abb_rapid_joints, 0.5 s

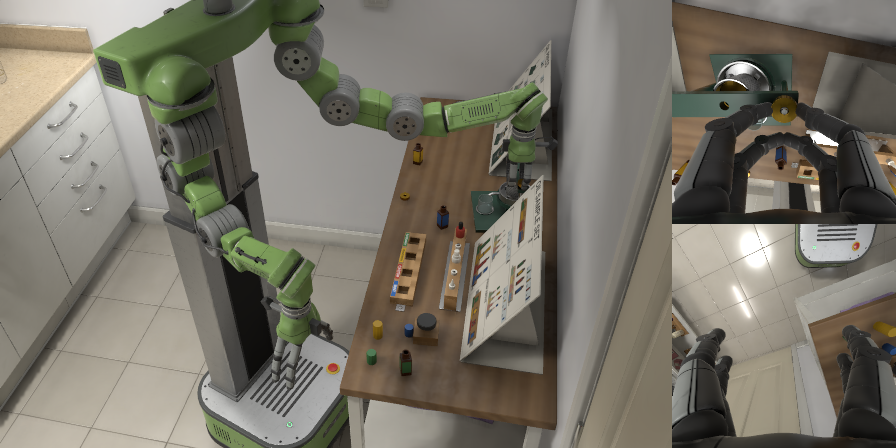R joints 20 -30 74 70 117 152 6, 413 -320 172, 0 0 -100, 0 100 0, 126, tips 18 -74 147, 18 74 147, -18 74 147, -18 -74 147. L joints 28 34 27 44 131 132 -139, 579 461 173, 0 0 -100, 46 -89 0, 21, tips 19 18 146, 18 -19 146, -18 -5 141, -18 5 141. Torso joints 806. Base. Camera 1034 -1022 1350, -44 61 -66, 84 54 -6
T_ROB_R: MoveAbsJ [20.3,-30.0,74.5,69.8,116.9,151.6,6.5], vmax, fine, tool0;
T_ROB_R: g_MoveTo 126.1;
T_ROB_R: Set_thumb [18.4,-73.9,146.7];
T_ROB_R: Set_index [18.4,73.7,146.7];
T_ROB_R: Set_middle [-18.4,73.7,146.7];
T_ROB_R: Set_ring [-18.4,-73.7,146.7];
T_ROB_L: MoveAbsJ [28.0,33.7,27.4,43.7,131.5,132.3,-139.1], vmax, fine, tool0;
T_ROB_L: g_MoveTo 21.0;
T_ROB_L: Set_thumb [19.0,18.4,146.1];
T_ROB_L: Set_index [18.4,-18.6,146.4];
T_ROB_L: Set_middle [-18.4,-4.8,141.2];
T_ROB_L: Set_ring [-18.4,5.2,141.4];
Set_torso [806.2];
Set_base [0.0,0.0,0.0];

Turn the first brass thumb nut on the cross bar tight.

T_ROB_R: Set_index [18.4,73.6,146.7];
T_ROB_R: Set_middle [-18.4,73.6,146.7];
T_ROB_R: Set_ring [-18.4,-73.6,146.7];
T_ROB_L: MoveAbsJ [28.5,33.0,29.5,42.0,132.1,131.4,-152.2], vmax, fine, tool0;
T_ROB_L: g_MoveTo 6.1;
T_ROB_L: Set_thumb [18.6,-10.0,132.4];
T_ROB_L: Set_index [20.4,19.4,125.4];
T_ROB_L: Set_middle [-18.4,17.0,128.3];
T_ROB_L: Set_ring [-18.4,-16.5,128.4];
Set_base [0.0,-0.1,0.0];
